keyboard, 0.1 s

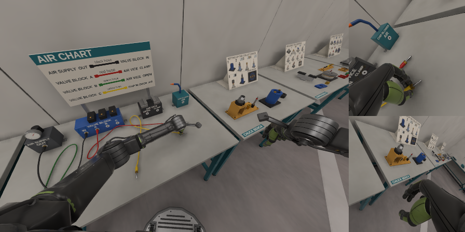R 395 426 283, 0 100 1, 55 -1 84, 28, tips 15 25 124, 24 68 125, 6 68 125, -10 40 66, -21 39 60. L 39 614 468, -1 100 -4, -7 -4 -100, 8, tips 15 -36 124, 24 -60 125, 7 -59 125, -10 -40 61, -21 -40 55. Base. Camera 629, 0 70 71, 100 0 0

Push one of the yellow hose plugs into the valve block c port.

L> x8 little 0 -1 -1
